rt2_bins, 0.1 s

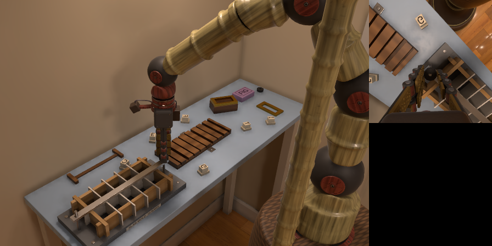R 406 304 101, 0 0 -100, -92 39 0, 28. Camera -440 662 834, 74 -37 -56, -44 -90 2

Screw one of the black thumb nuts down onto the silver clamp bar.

0 128 128 128 128 128 123 255
